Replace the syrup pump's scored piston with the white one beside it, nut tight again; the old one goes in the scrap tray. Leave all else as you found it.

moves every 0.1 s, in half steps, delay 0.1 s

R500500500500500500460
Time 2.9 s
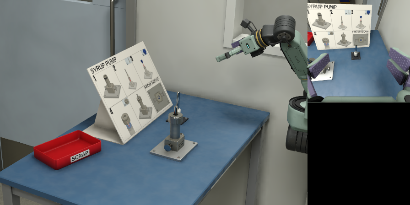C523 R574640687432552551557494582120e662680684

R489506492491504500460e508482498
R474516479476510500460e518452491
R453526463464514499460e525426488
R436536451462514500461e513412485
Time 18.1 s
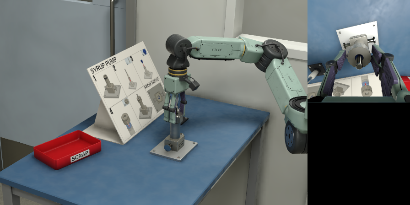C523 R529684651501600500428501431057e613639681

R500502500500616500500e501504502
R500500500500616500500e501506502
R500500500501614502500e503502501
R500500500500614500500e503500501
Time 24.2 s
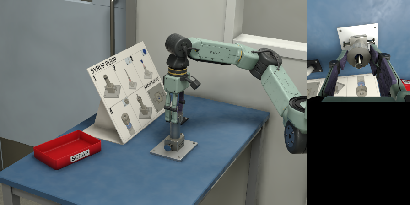C523 R529684651501600500452500412048e610647684

R501500502500390500510
R500500500500432500509
R500500500500472500500
hold
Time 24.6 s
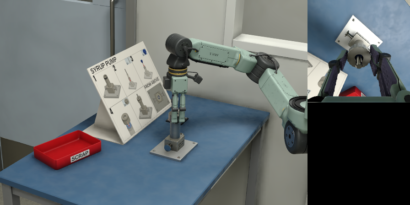C523 R529684651500600500521500402052e607652685

R500500500500508500500
R500500500500548500500
R500500500500590500500e516466492
R500500500500612500500
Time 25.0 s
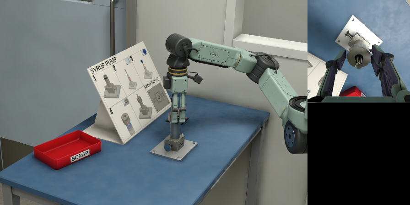C523 R529684651500600500510500401057e608651685

R500500500500616500500
R500500500500614500500
R500500500500616500500e519454484
R500500500501616502500e513470489
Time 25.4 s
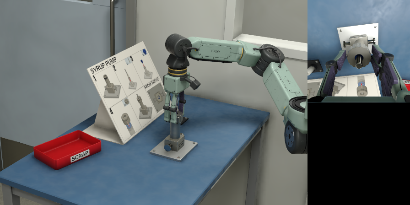C523 R529684651501600500434501424057e611643682

R500498500501616502500e506486495
R500500500498614501500e499506503
R500500500498616501500e501504502
R500500500500614500500e499504503
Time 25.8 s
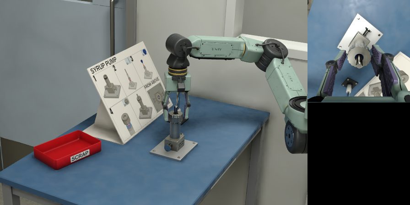C523 R529684651500600500401500488057e613639681

R500500500500614500500e502496499
R499500498500614500500e502498499
R500500500500606500500e502500499
R500500500500568500500
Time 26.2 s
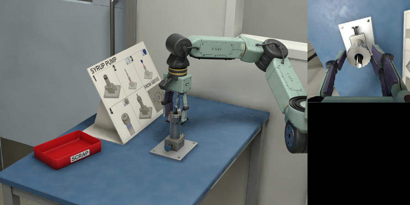C523 R529684651500600500433500574057e613639681

Re501502502
hold
R500500500500500500478
hold
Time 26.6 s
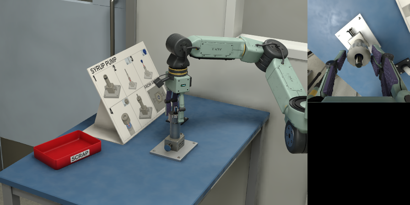C523 R529684651500600500457500590057e613639681

hold
hold
hold
hold
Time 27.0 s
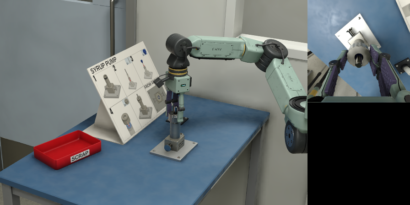C523 R529684651500600500458500591049e613639681

hold
hold
hold
hold
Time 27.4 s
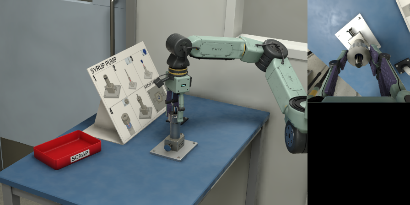C523 R529684651500600500458500591048e613639681

R500500500500452500500
R500500500500406500500
R500498500500386500500
R500498500500386500500
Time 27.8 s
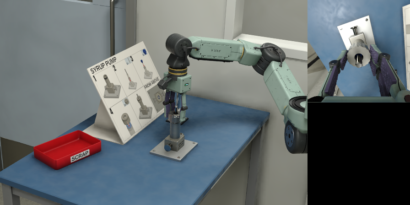C523 R529684651500600500424500564048e612643682

R499498498500386500500e493514503
R501498497500386500500e496506502
R501496497500386500500e502496499
R502496499500384500500e500502500
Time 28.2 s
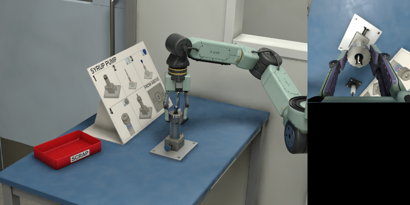C523 R529684651500600500401500488048e609648684

R502496499500384500500e503490496
R502496499499386498500e500500500
R504494498499386498500e502494499
R504494498500384500500e498502501
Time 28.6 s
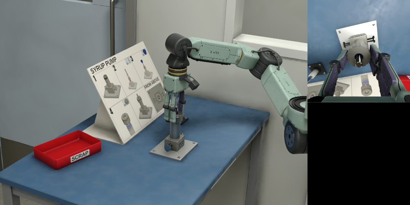C523 R529684651500600500444500417048e610647684

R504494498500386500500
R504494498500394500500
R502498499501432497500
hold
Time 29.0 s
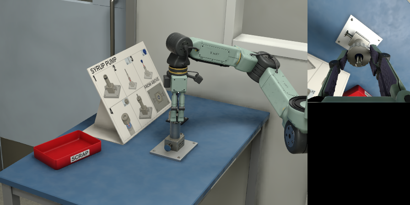C523 R529683651499600500518500402048e608651685

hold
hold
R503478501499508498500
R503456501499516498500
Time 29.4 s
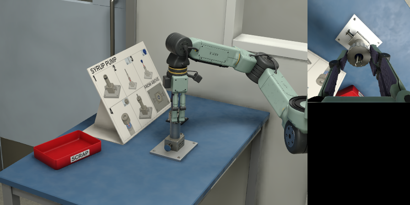C523 R529683651500600500522500403048e607652685

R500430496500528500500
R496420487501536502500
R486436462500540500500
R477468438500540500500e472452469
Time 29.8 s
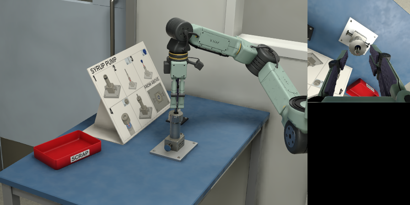C523 R529668649500600500501500400049e606644682

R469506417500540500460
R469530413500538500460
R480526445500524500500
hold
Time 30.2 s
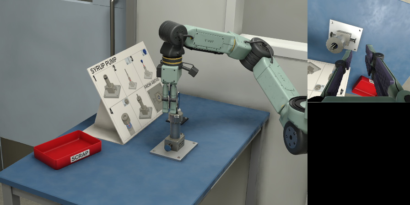C523 R523670633501600501474501403027e598636675

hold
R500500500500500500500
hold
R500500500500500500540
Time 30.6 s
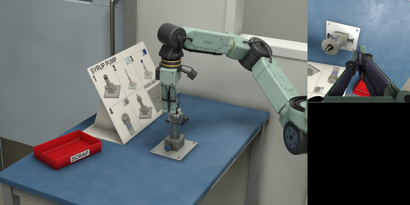C523 R522671632501600501472501404000e597636675

R504500513500500500540
R509502529500500500540
R516502543500500500540
R520502550498500501540
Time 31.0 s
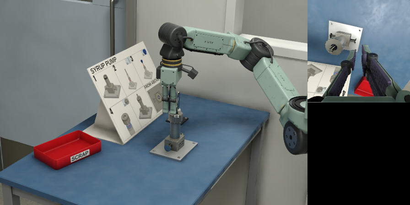C523 R524671636501600501472501404018e599637676

R519502553498500501540
R519502553
R517502549
R513502540
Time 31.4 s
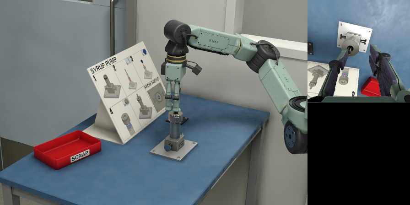C523 R528671647500600500472500404053e605640680

R508502525
hold
hold
hold
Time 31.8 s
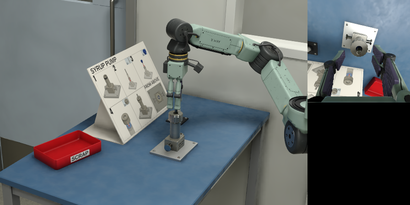C523 R529671651500600500472500404062e609641681

R500514500500516500500
R500532500500532500500
R500546500500538500500e515500504
R499550498500538500500
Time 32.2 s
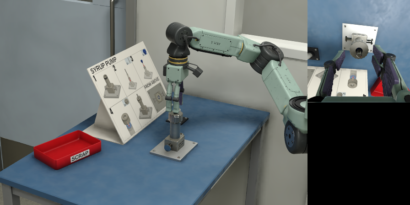C523 R529674651500600500462500408062e609641681

R499544498500540500500
R500530500501536502500
R500516500501530502500
R502504499500520500500
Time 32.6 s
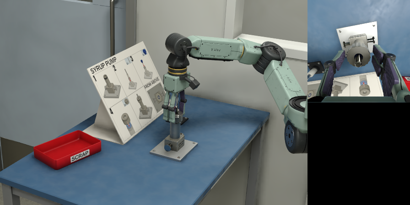C523 R529684651500600501436500423062e612641682

R500500500
hold
hold
R500500500500500500473
hold
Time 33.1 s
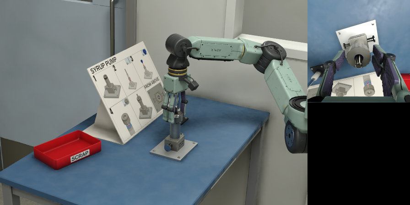C523 R529684651500600500431500428062e612641682

hold
hold
hold
hold
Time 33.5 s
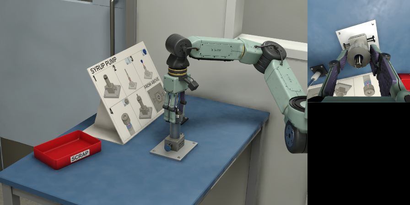C523 R529684651500600500431500428049e612641682

hold
hold
hold
hold
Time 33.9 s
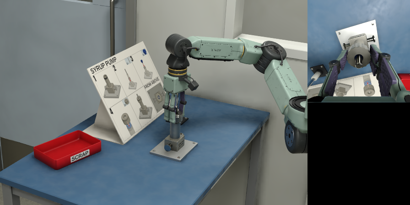C523 R529684651500600500431500428048e612641682

R500496500
R500494500500492500500
R500494500500454500500
R500492500500410500500
R499492498499386503500
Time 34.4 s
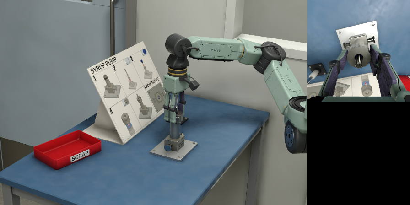C523 R529684651501600500440501420048e611642682

R504494498500390500500
R504496498498428501500
R502496499500468500500
R502498499499492498500
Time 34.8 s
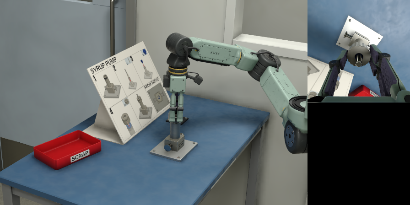C523 R529683651499600500504500400049e608650684

hold
hold
R504478498500506500500e504480494
R504456498500514500500
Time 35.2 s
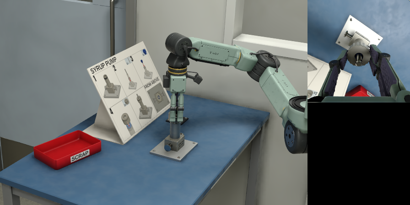C523 R529683651500600500507500400048e608650684

R502422495500526500500
R499404485502536499500
R504498498500500500500
hold
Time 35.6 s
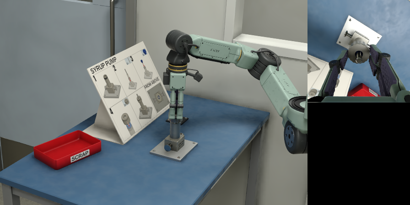C523 R528681651499600500502500400048e609648684

hold
hold
hold
R504500498498502496510
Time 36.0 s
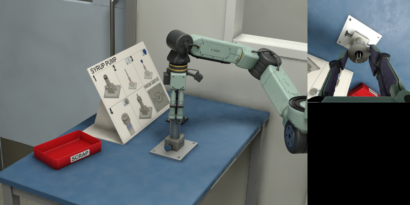C523 R529681651498600500502500400048e609648684

R504500498499502498509
hold
hold
R500504500499504498500
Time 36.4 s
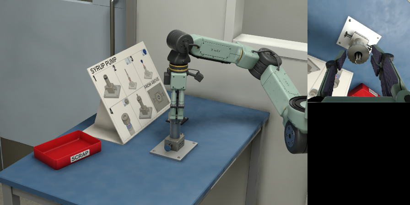C523 R529681651499600500501500400057e609648684

R501516502498516496500
R503522501498540496500
R502516499499576498500
R502504499500602500500
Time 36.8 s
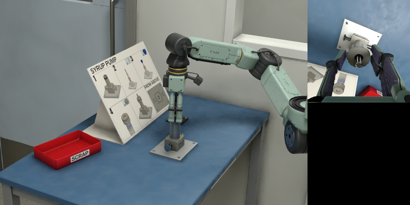C523 R529683651501600499487499401057e609648684

R500498500500614500500e522454485
R500500500500614500500
R500500500500614500500e508484494
R500500500500612500500e506496499
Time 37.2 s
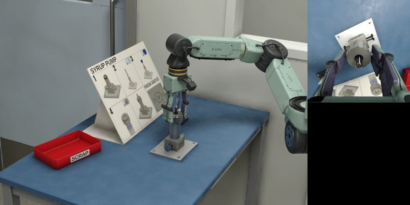C523 R529684651500600499415500448057e613640681

R498500501498614501500e503502501
R500500500500614500500e502506504
R500500500500614500500e503500501
R500500500500614500500e499504503
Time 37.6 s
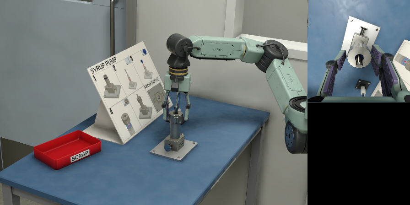C523 R529684651499600499402499517057e613640681

R500498500500616500500e504496498
R500500500500596500500e502496499
R500500500500558500500
hold
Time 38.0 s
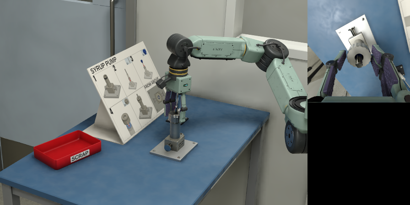C523 R529684651499600500443499582057e614639681

hold
R500500500500498500478
hold
hold
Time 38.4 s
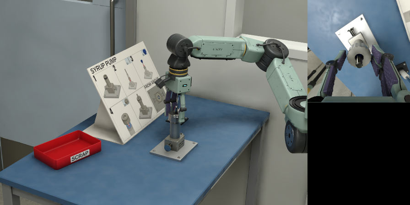C523 R529684651499600500449500586056e614639681

hold
R502500499500500500500
hold
hold
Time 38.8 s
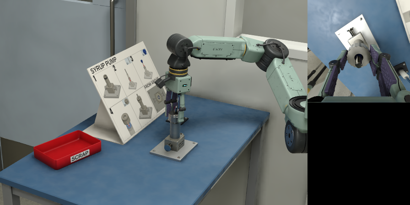C523 R529684651499600500449499586049e614639681

hold
hold
hold
R502500499500454500500
R502498499500408500500
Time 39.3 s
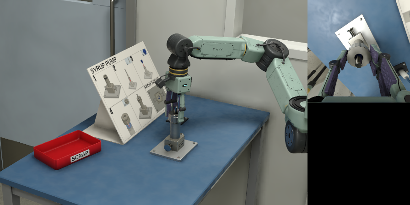C523 R529684651499600500449499586048e614639681

R502498499500384500500
R501496497499380498500
R501496497502378499500e489520505
R502496495499380498500e492510502
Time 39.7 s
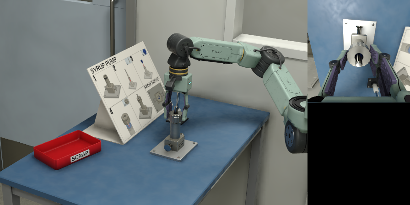C523 R529684652498600500405499532048e611647684

R502496499501380502500e502496499
R503496496499378498500e496504500
R504496498501378502500e501494497
R504496498500378500500e498504501
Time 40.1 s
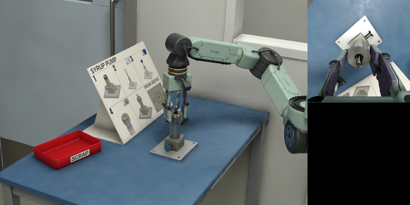C523 R529684651500600499412500452049e610648684

R506496495499380498500e500498500
R504494498499384498500e496502500
R507492497497416499500
R508490498500446500500
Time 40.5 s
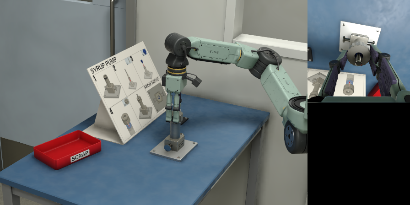C523 R529683651501600499475499403049e609647684

R504488498500462500500
R504488498500468500500
R505488497499480498500
hold
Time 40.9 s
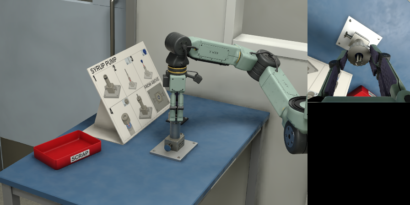C523 R529683651500600500506500400049e608650684

hold
R506492499
R504496500499498498500
R504494500499494498500
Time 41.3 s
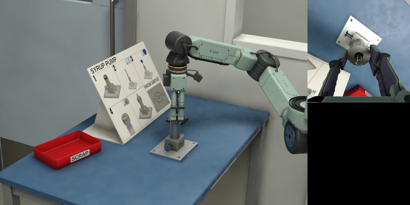C523 R529682651500600499510499400048e608650684

R504494498499488498500
R504492498500486500500
R500492500500488500500
hold
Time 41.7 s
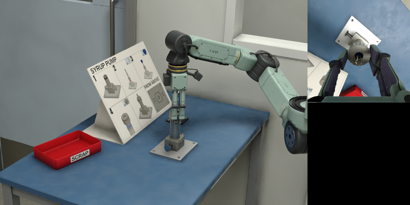C523 R529681651501600499517499401048e607650684

hold
hold
R500478500502506499500
R501456497500514500500
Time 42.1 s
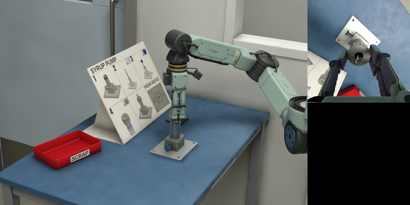C523 R529681651501600499520499402048e607650684

R499434494500526500500
R495426485500534500500
R485440460500540500500
R477470433500540500500e474452468
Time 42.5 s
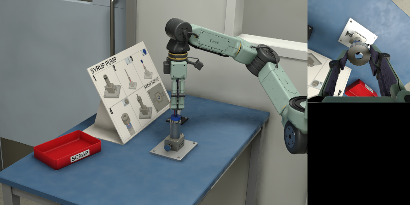C523 R529669650501600499503499400048e606643681

R470508415500540500500
R468536411500540500500
R472564418500540500500
R477580433500540500500e463520496
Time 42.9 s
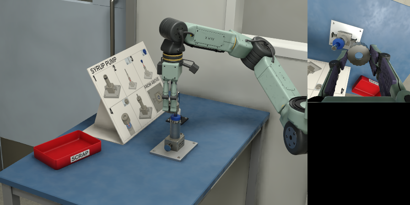C523 R523669633501600499474500404048e598635675

R480592441499540503500e460540504
R480596443499540503500e461540503
R483598451498540501500
R485598460498540501500e468542502
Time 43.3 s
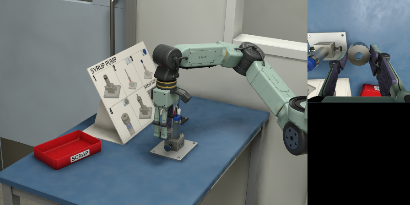C523 R519687620501600500447500415048e590641674

R492596473498542501500e471558509
R496582487498538501500e483550510
R498558496498532501500
R500536500500522500500
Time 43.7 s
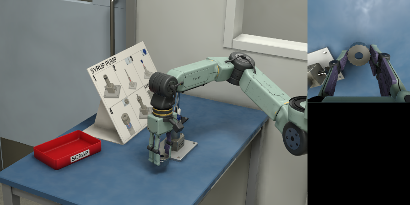C523 R516707614500600499425499434048e584650675

R500516500500512500500
hold
hold
hold
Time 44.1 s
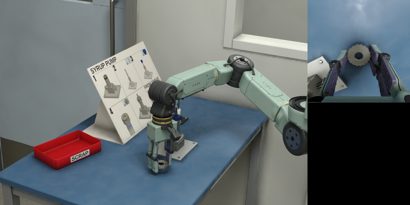C523 R516712614500600499418499443048e584652675

R500500500500500500514
hold
hold
hold
hold
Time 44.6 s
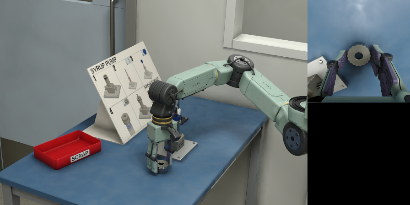C523 R516712614500600499418499443059e584652675

hold
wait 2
R500476500500508500500
R501448502500518500500
R505418511501530502500
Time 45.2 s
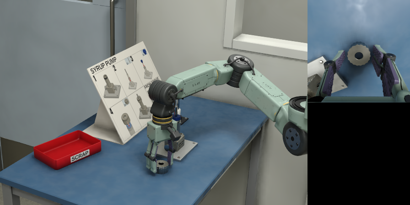C523 R516710614500600499417499444062e584651675

R509402524500538500486
R515400541500540500500e531476505
R520404555500540500500e534486510
R521408563499540498500e544474508
